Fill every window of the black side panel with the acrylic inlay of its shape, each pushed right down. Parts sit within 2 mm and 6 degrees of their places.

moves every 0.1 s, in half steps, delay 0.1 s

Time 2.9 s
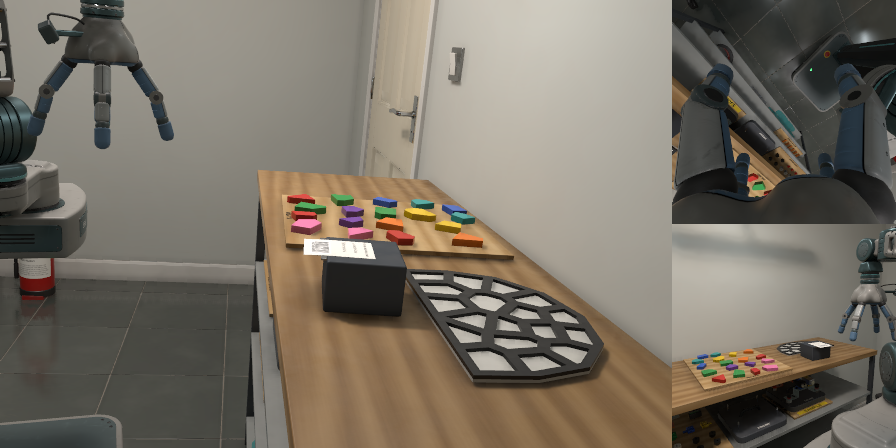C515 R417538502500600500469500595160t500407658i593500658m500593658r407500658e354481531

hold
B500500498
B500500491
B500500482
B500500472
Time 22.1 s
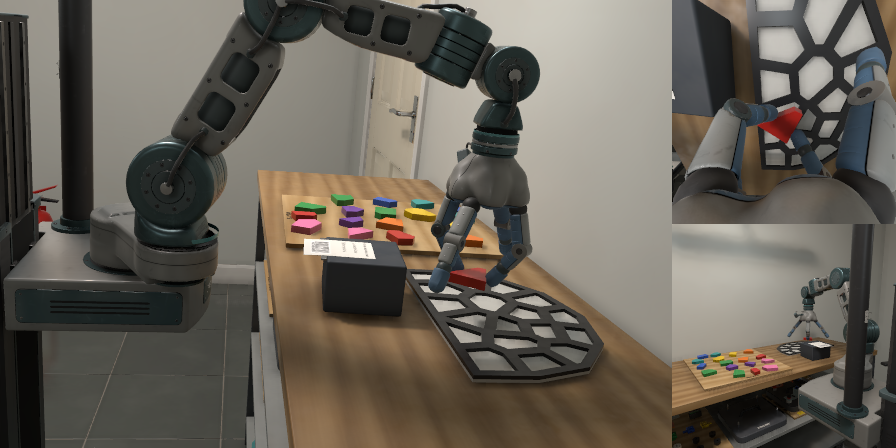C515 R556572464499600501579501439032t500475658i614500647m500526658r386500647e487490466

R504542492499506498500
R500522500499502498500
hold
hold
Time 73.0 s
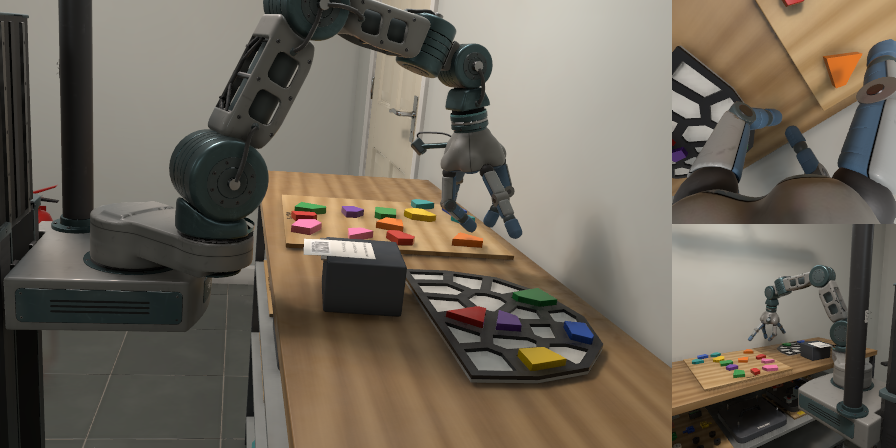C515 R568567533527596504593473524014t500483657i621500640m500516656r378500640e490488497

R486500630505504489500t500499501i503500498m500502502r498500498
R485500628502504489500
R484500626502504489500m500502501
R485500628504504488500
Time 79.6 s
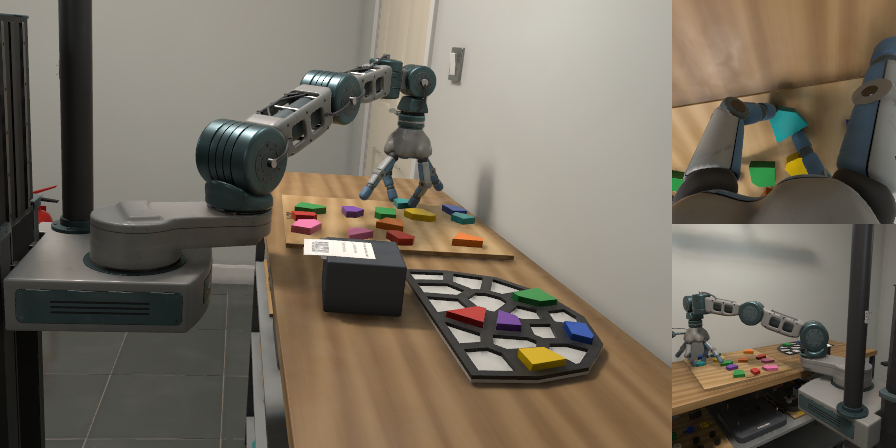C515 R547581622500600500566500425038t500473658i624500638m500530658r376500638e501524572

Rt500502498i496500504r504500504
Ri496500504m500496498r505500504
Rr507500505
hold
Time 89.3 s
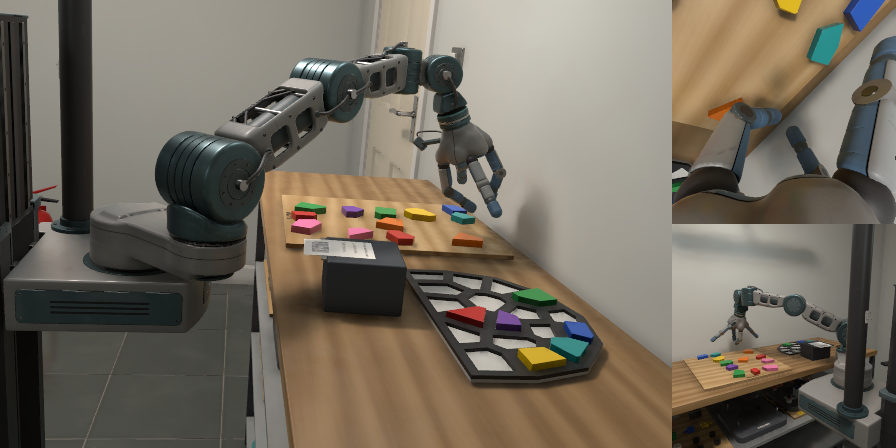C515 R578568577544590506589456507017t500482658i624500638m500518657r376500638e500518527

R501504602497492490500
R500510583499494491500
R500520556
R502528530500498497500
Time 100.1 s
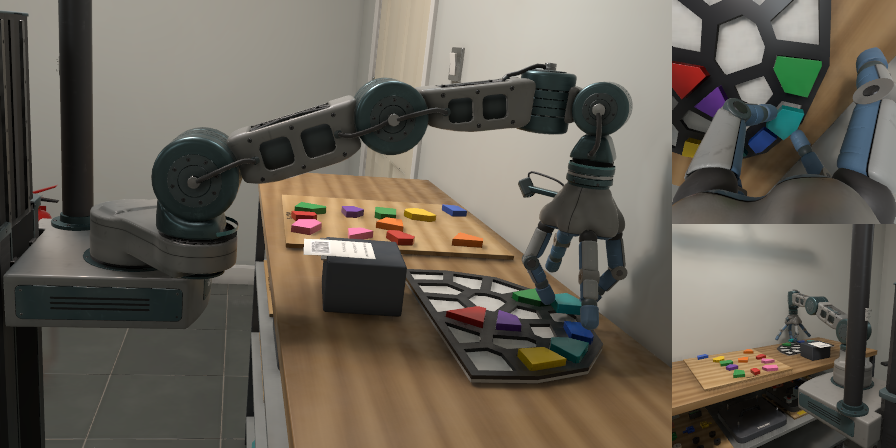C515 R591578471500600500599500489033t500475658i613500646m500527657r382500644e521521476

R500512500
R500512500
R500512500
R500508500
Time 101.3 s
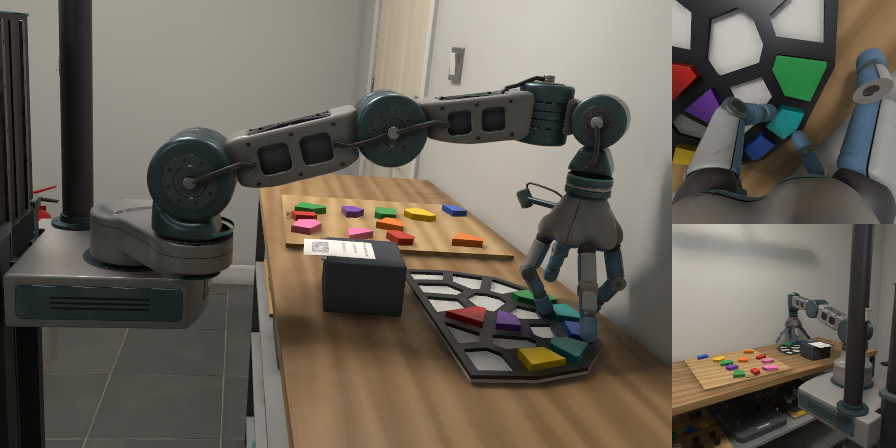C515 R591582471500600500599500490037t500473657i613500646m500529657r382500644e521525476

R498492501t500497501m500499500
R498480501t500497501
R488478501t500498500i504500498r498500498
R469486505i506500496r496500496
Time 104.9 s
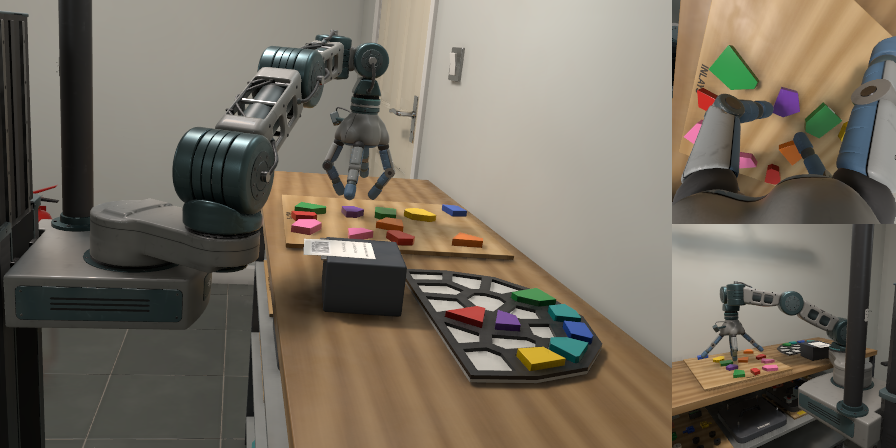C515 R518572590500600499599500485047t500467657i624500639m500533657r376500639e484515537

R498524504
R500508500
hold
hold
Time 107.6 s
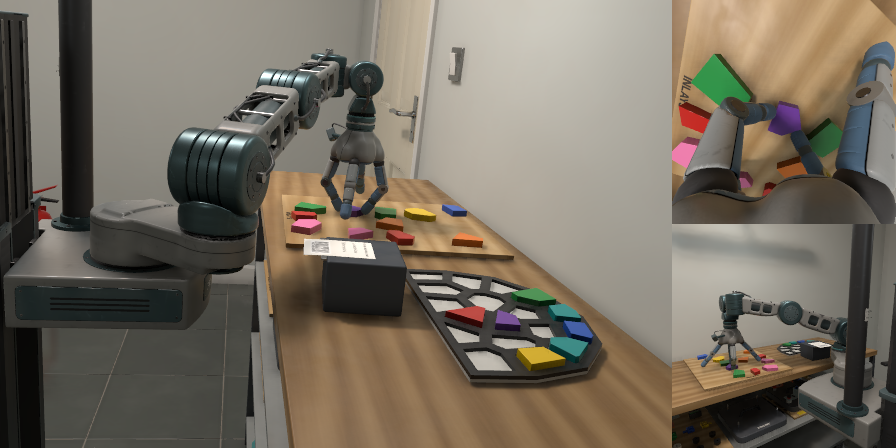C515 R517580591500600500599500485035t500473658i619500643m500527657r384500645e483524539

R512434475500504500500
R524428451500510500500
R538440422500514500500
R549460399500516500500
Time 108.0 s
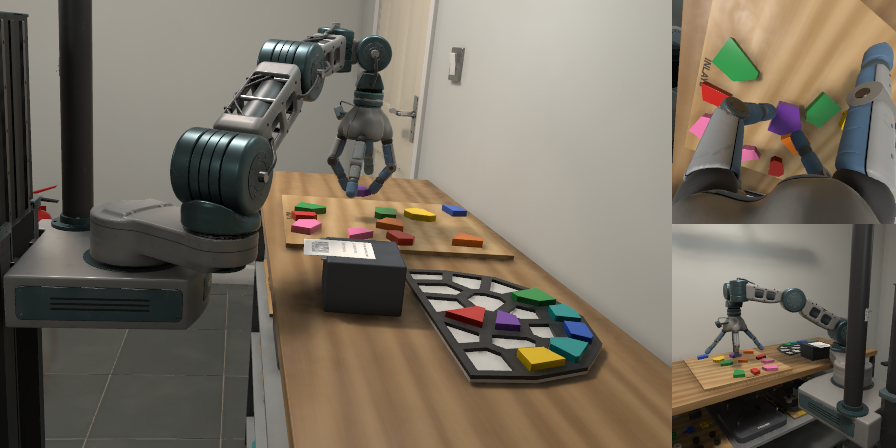C515 R521566584500600500598500480035t500473658i618500643m500527657r386500646e484512534

R555480387498518501500
R556492385498522501500
R556500385498524501500
R556500385500524500500e508500428
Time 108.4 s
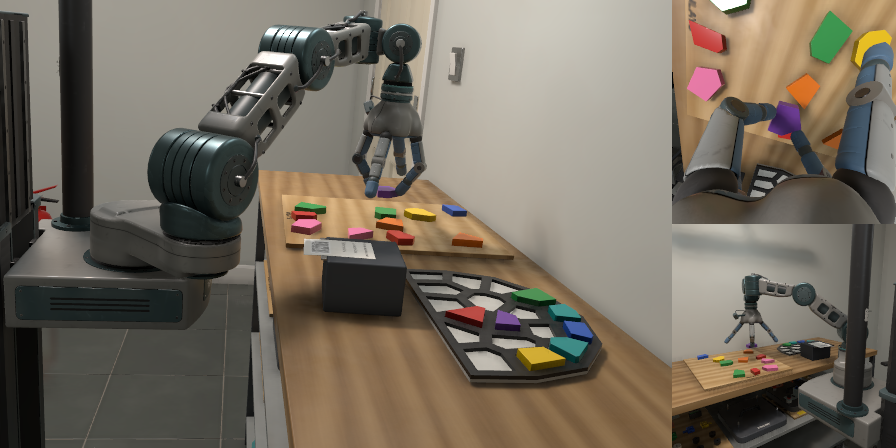C515 R533562560500600500594500466035t500473658i618500643m500527657r386500646e487506519

R557500386500524500500e513500435
R556500385499526498500e517496444
R557502386497526500500e521496446
R556500385498526501500
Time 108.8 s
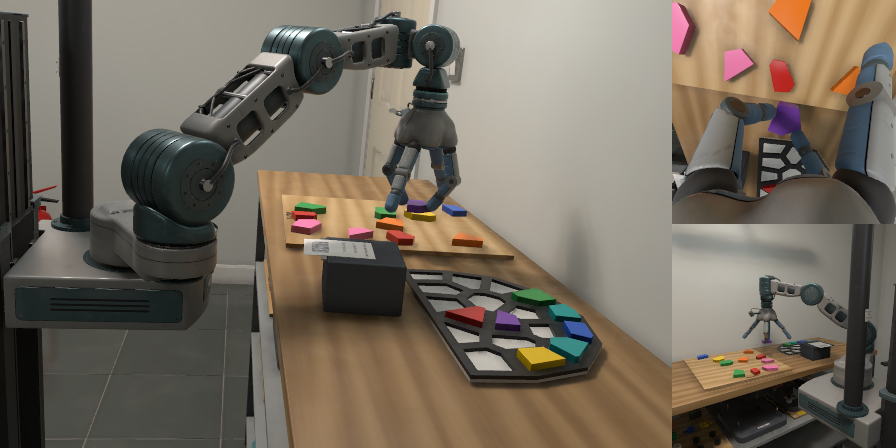C515 R546562532500600500585500447035t500473658i618500643m500527657r386500646e491506503

R556498385500526500500
R556500385500526500500
R556500385499524498500
R556500385499524498500
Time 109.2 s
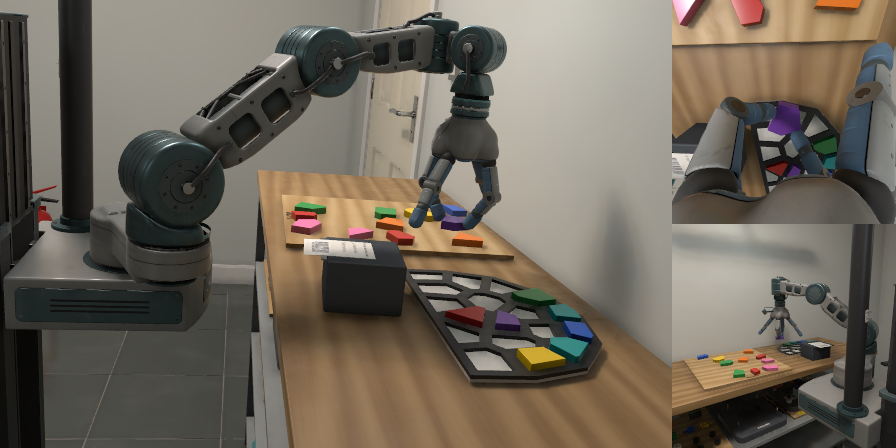C515 R557562509499600500574501433035t500473658i618500643m500527657r386500646e495506494

R557502386500522500500
R555506387500520500500
R551518395499518498500
R545532407499516498500
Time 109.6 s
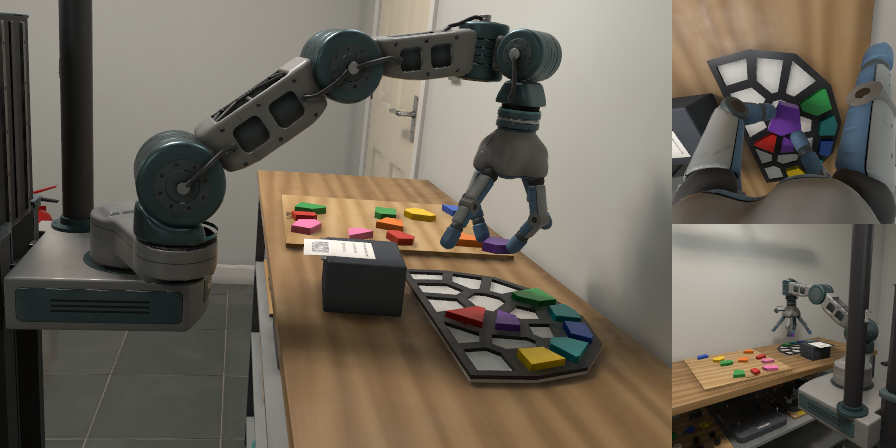C515 R569563485499600500563501422035t500473658i618500643m500527657r386500646e504507483

R536546430499512498500
R525554453499508498500
R512548475
R503538490499502498500
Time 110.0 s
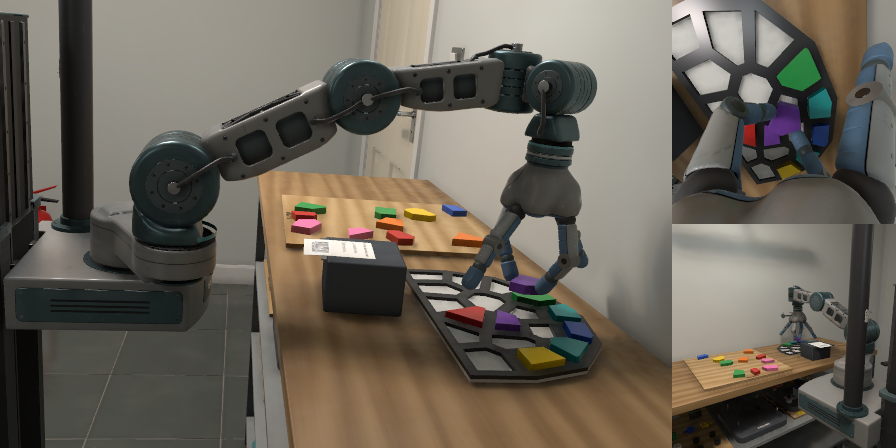C515 R576574471499600500556500417035t500473658i618500643m500527657r386500646e511515476

R500522500
hold
hold
hold
hold
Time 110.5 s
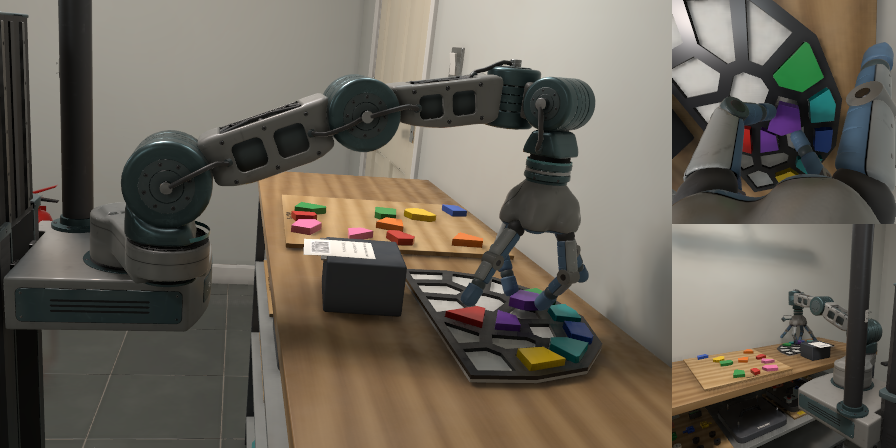C515 R576577471500600499556500417035t500473658i618500643m500527657r386500646e511521476

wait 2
R498506501
R498512501
R500514500
R500512500
R500512500
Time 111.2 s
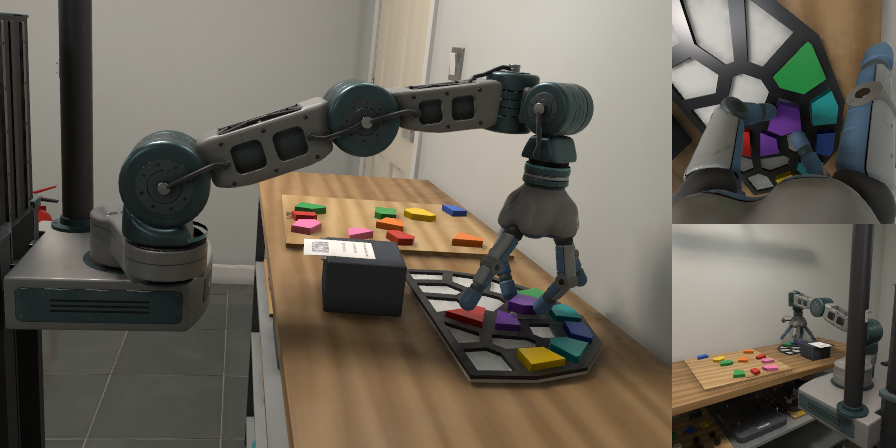C515 R576579471500600499556500417035t500473658i618500643m500527657r386500646e511523476

R500512500
hold
hold
hold
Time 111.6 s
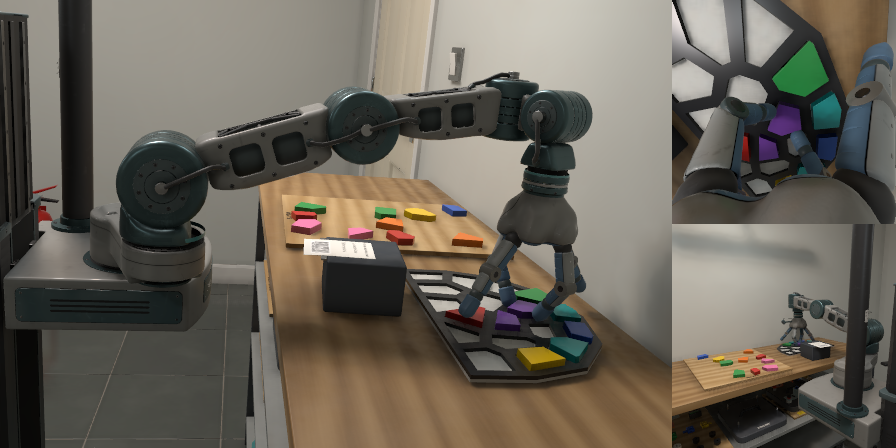C515 R576582471500600499556500417035t500473658i618500643m500527657r386500646e511525476

Rt500502499m500498499
Rt500499500m500499500
Rt500498500m500502500
Rt500497500m500503500
Rt500497500
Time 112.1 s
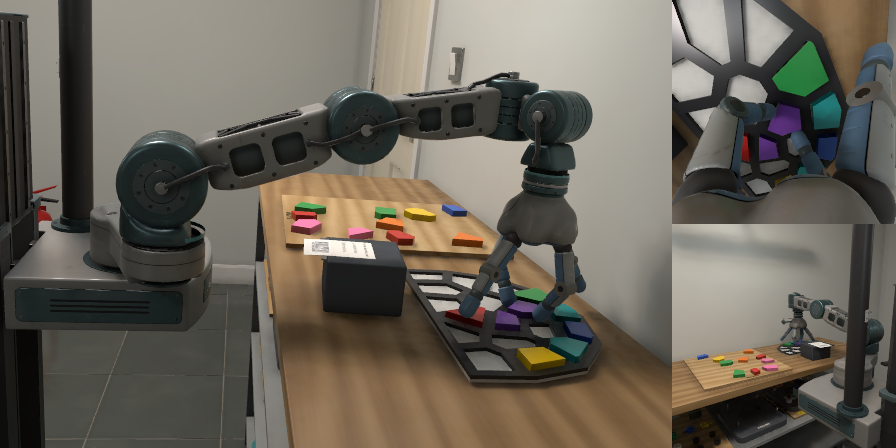C515 R576582471500600500556500417038t500471657i618500643m500528658r386500646e511525476

hold
R500494500
R500482500
R494476512i502500498r496500497
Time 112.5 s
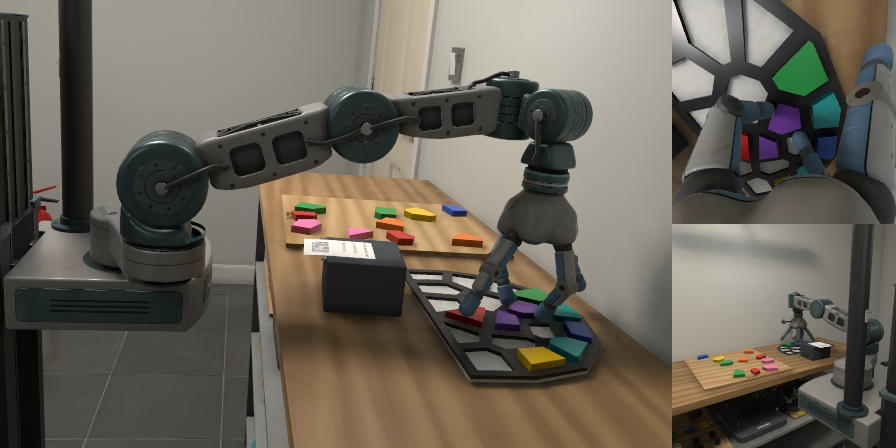C515 R576581471500600499556500417042t500469657i618500643m500530658r386500646e511525476

R484482533i504500497r493500495
R480494541i505500496r492500494
R483502532r494500495
R492508516
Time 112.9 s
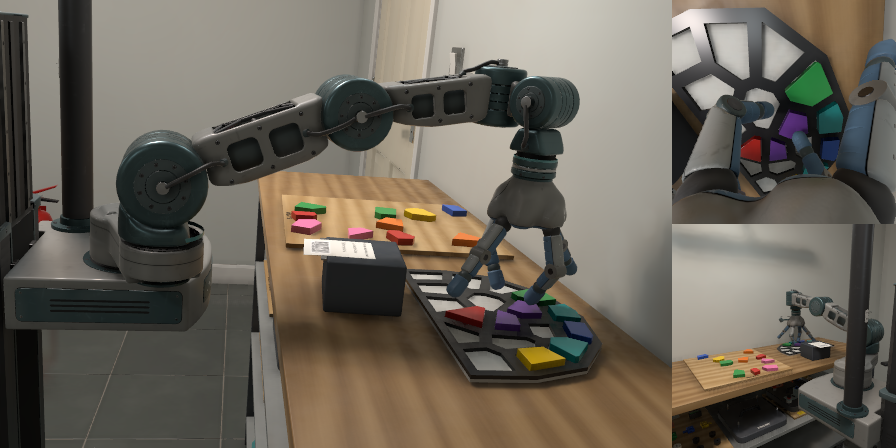C515 R573578477500600499556499417042t500469657i622500640m500530658r379500641e509521478

R496514505i502500498r498500498
R500514503i501500499
Rr499500499
R500506500501500502500
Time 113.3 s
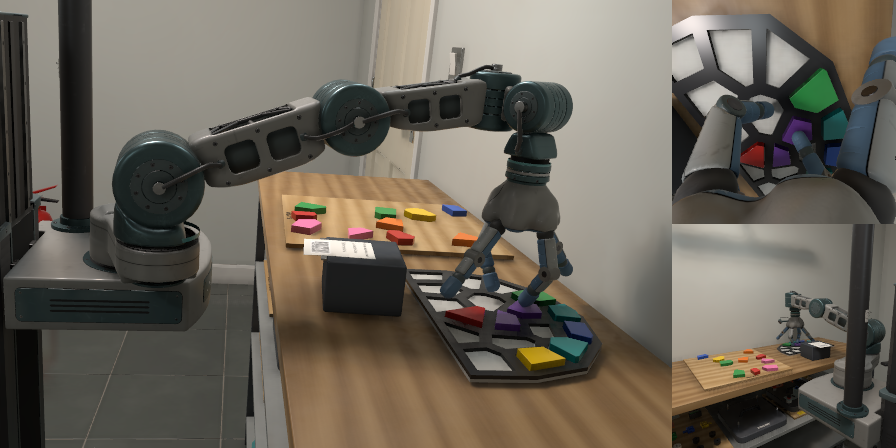C515 R572580478501600499556499417042t500469657i624500638m500530657r377500639e508523479

Rm500501501
hold
R500492503t500489500m500514501
R497466507501502502500m500517501
R492440523502504499500m500512500
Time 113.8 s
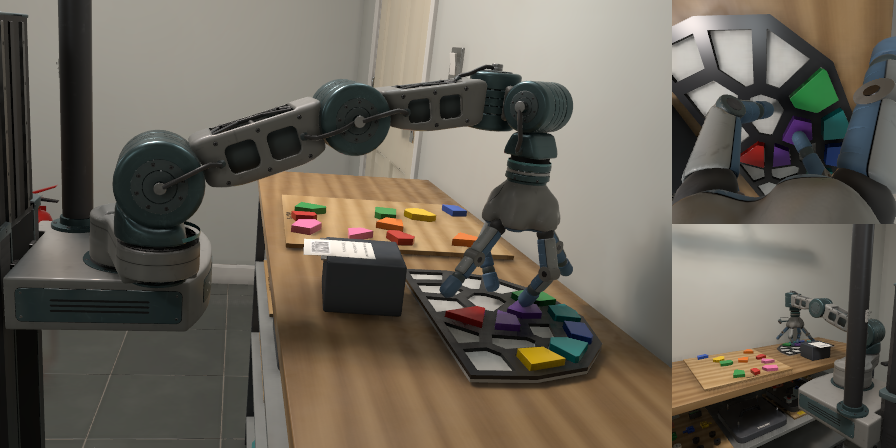C515 R572578479500600499556500417055t500463658i624500638m500536658r376500638e508520480

R483430552502508499500m500503500
R475438582500510500500m500498500
R470454602500512503500
R465472613500514503500
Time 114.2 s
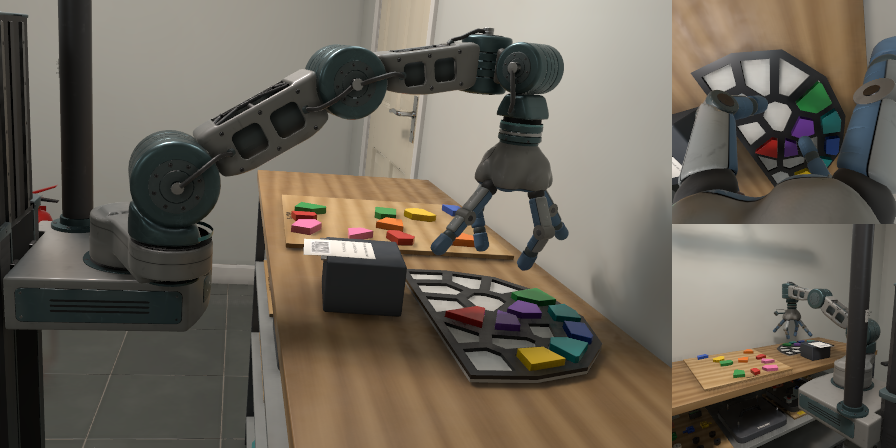C515 R568565492501600500550500414066t500458657i624500638m500543658r376500638e504508488

R463488617500516500500
R462498620500518500500e478498555
R462500620500518500500e480502555
R461500618500518500500e480500555
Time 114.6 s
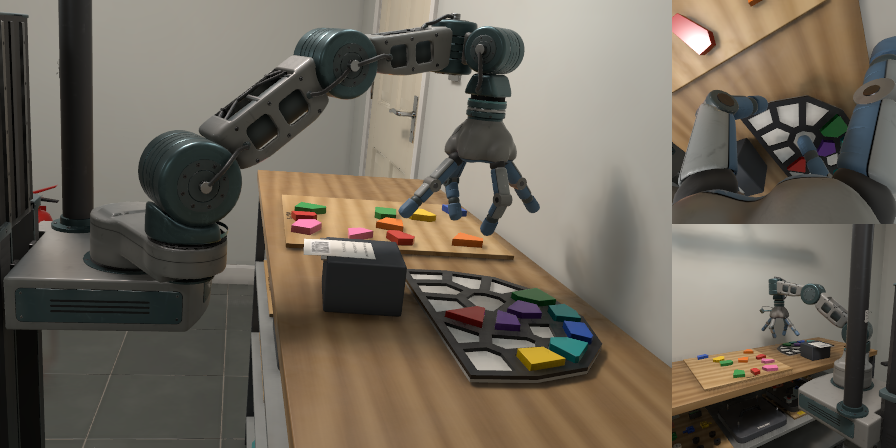C515 R560562517500600500539500408065t500458657i624500638m500542658r376500638e500506500

R462500620501518502500e486502556
R463502617501518502500e490504559
R464498619500520500500e490502566
R464500619500520500500
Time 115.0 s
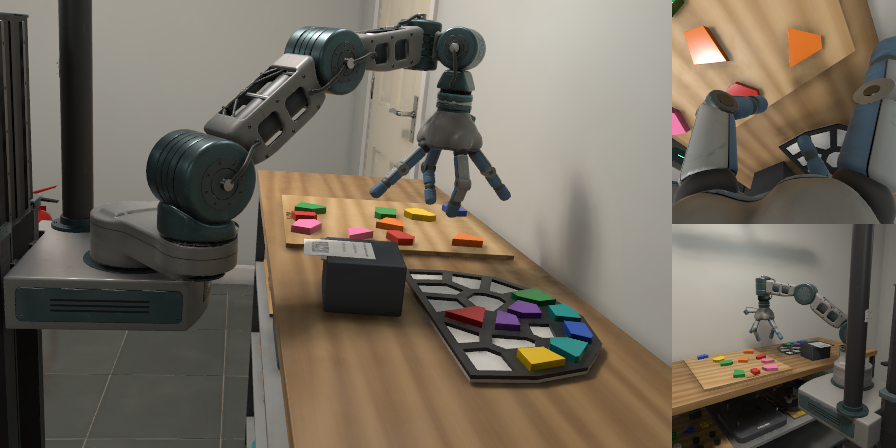C515 R553562540500600500527500404065t500458657i624500638m500542658r376500638e498506510

R464500619500518500500
R463500617502516499500
R461500618502516499500e491504577
R463508614500514500500e490508573
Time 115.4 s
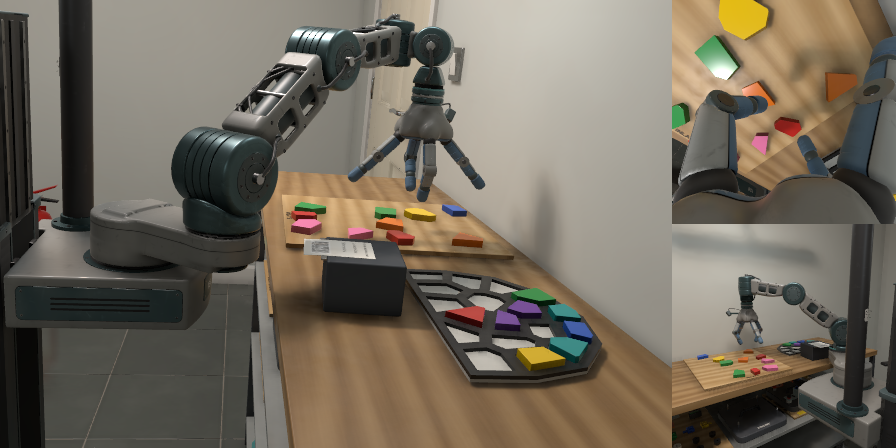C515 R543562569500600500512500401065t500458657i624500638m500542658r376500638e496506531

R467522606500512500500e492520572
R474534587502510499500e495540569
R480546565502508499500e498552556
R487550541e498556526
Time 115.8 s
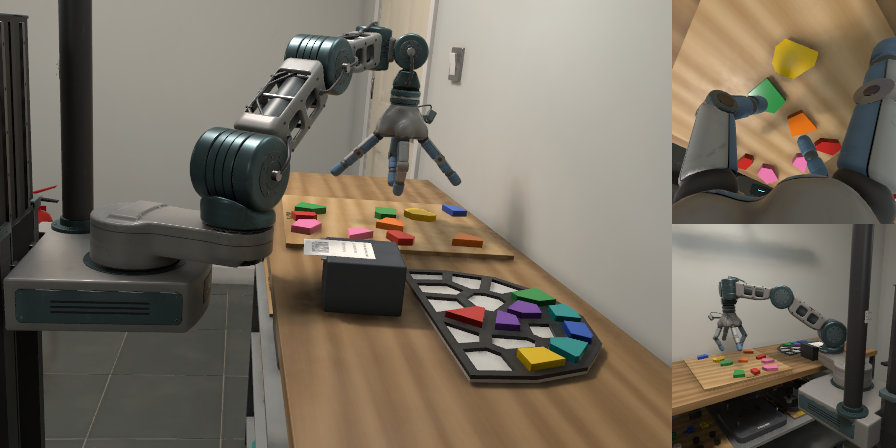C515 R537568590500600499503499400065t500458657i624500638m500542658r376500638e495513545

R493546517503502500500e500550507
R500532503503502500500e502538496
R502516499e502516499
Re500504497
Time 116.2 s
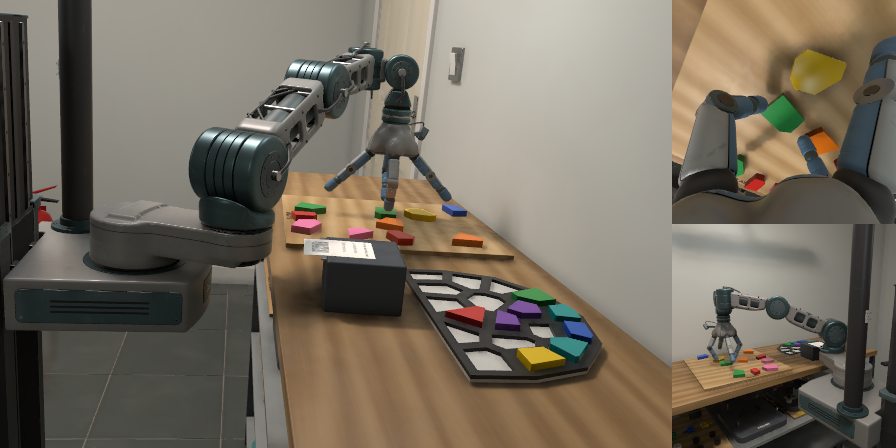C515 R535576594500600500501500400065t500458657i624500638m500542658r376500638e495520546

R500500500
hold
hold
R500506500
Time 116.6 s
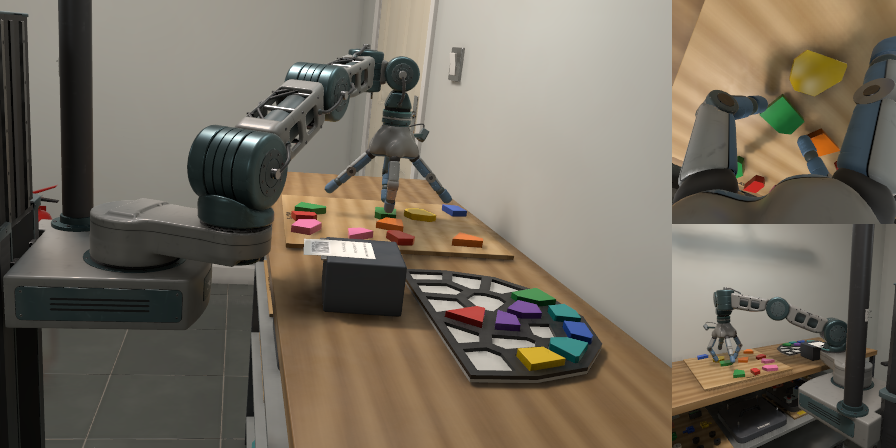C515 R535577594500600500501500400065t500458657i624500638m500542658r376500638e495521546

R500514500
R500518500
R500514500
R502510499
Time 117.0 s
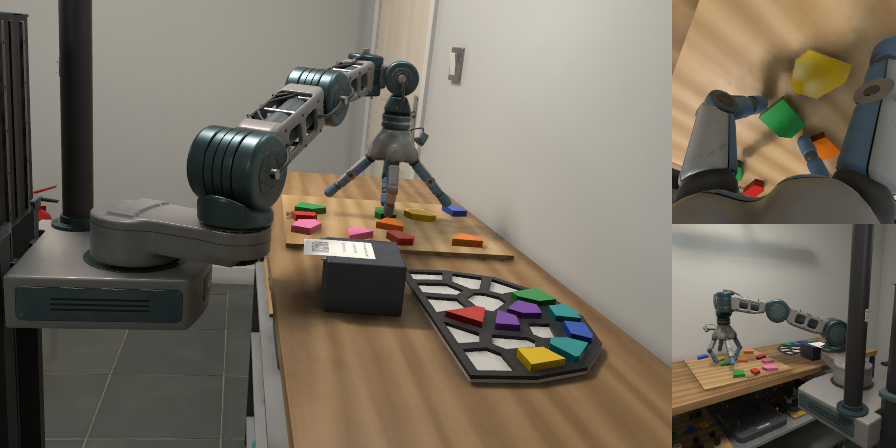C515 R535579594500600500501500400065t500458657i624500638m500542658r376500638e495523546

R500506500
hold
hold
Rt500505500m500494500
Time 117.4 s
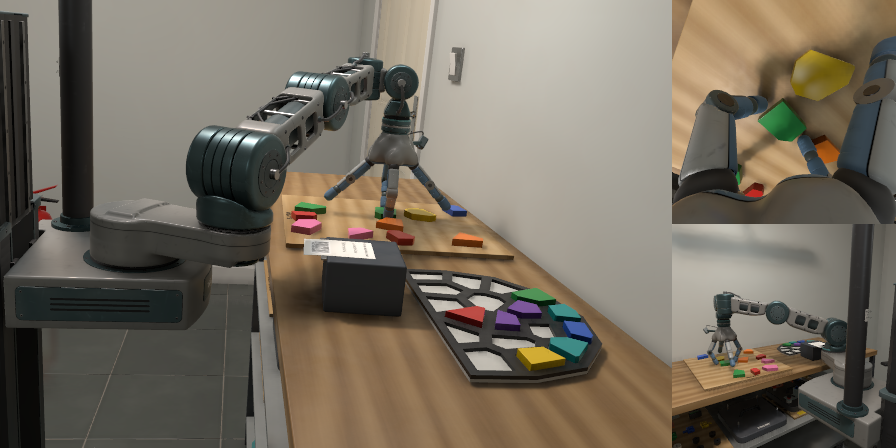C515 R535581594500600500501500400065t500458657i624500638m500542658r376500638e495524546

hold
Rt500505500m500494500
Rt500505500m500495500
Rt500502500m500496499
Rt500502499i496500503m500495498r502500502
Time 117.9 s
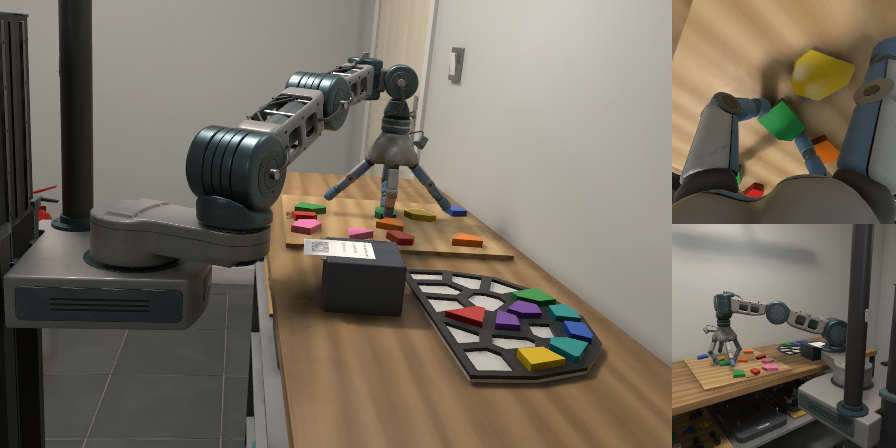C515 R535580594500600500501500400054t500464658i624500638m500536658r376500638e495524546

Ri495500504r504500503
Ri493500505r504500504
Ri495500504r504500504
Rr506500504
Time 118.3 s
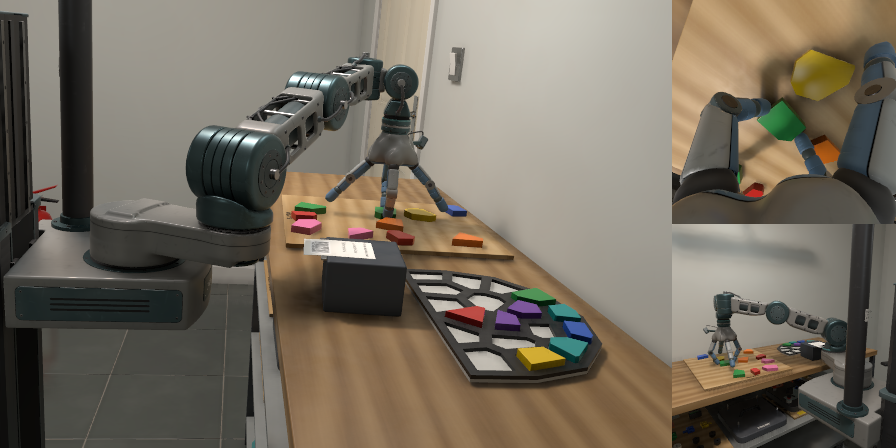C515 R535581594500600500501500400053t500463657i617500644m500535657r380500642e495524546

Ri498500502r502500502
R500496500i497500502r502500501
R500476497500498500500m500497499r503500502
R500450493500494500500
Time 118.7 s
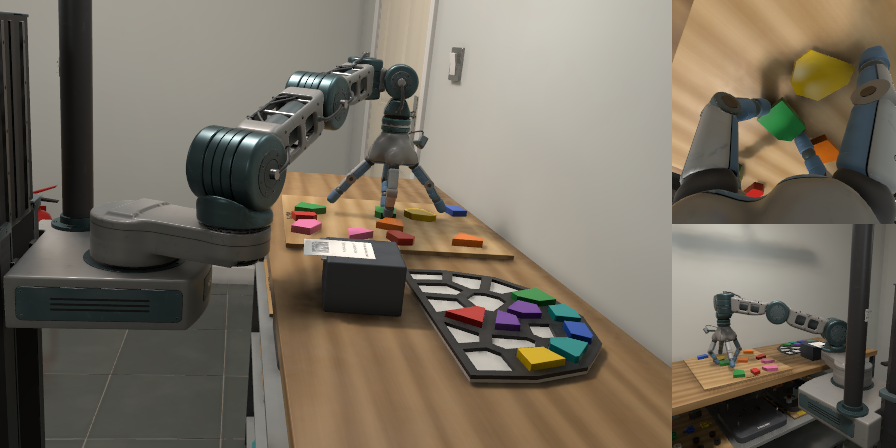C515 R535579594500600500501500400053t500463657i614500646m500535657r384500645e495523546

R504430470500482500500
R507426441500468500500
R512438406500456500500
R513458383500446500500
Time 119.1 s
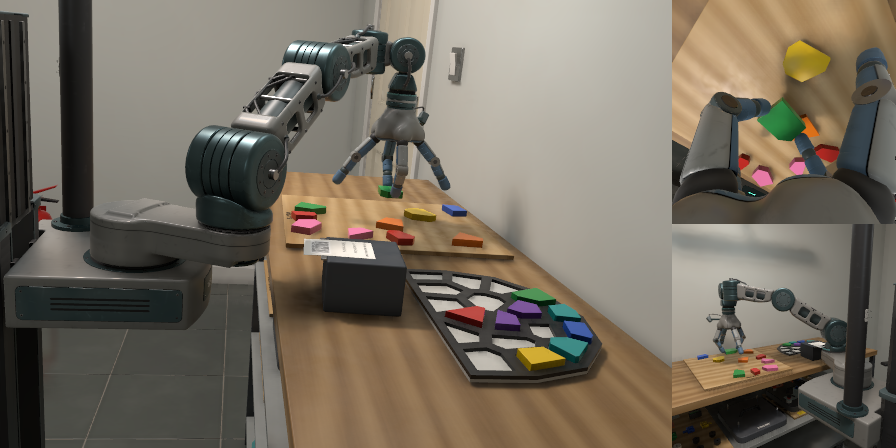C515 R537564582500600500524500403054t500463657i613500646m500536658r386500646e494508535

R515478372498436501500
R515492372498432501500
R515498376500430500500
R513500380500430500500
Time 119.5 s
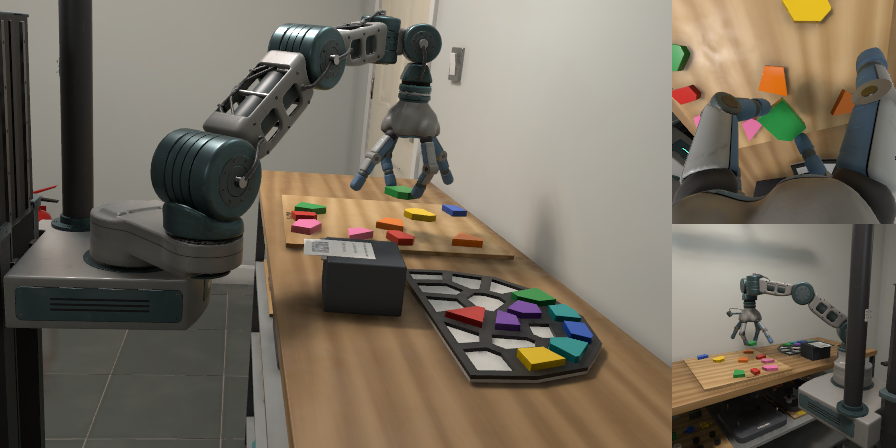C515 R540561555501600500568500426054t500463657i613500646m500536658r386500646e489506512

R513500383498430501500
R514500388498430501500
R513500390498430501500
R513500393500430500500
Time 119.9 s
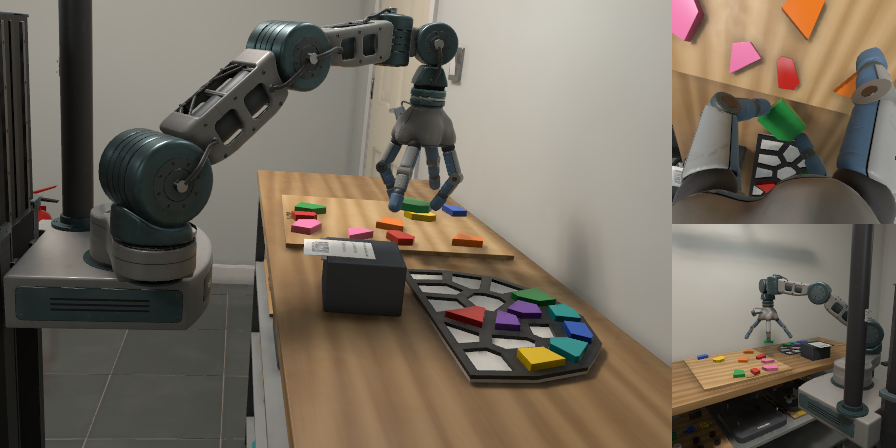C515 R543562533500600500594500465054t500463657i613500646m500536658r386500646e485505499

R512500396501430502500
R512500396501430502500
R513500398500430500500
R513500398500430500500
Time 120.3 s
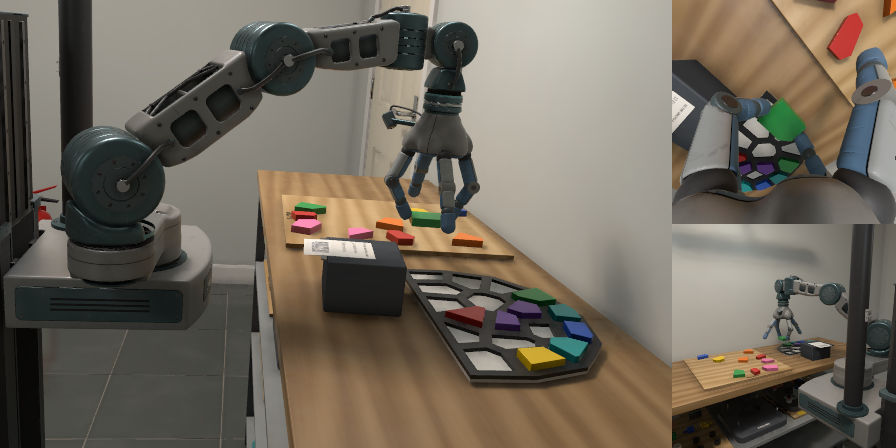C515 R545562511500600501598500518054t500463657i613500646m500536658r386500646e480506485

R512500396498430501500e493484434
R513500393500430500500e493482434
R513498393500430500500e502500440
R513498390500430500500
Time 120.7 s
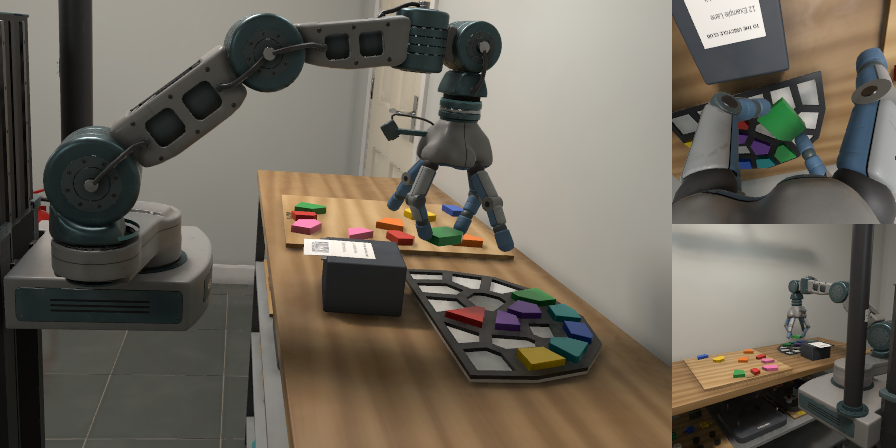C515 R548562488500600500575500566054t500463657i613500646m500536658r386500646e478504472

R514500385500430500500
R513500380500430500500
R513502376500432500500
R516506374500434500500
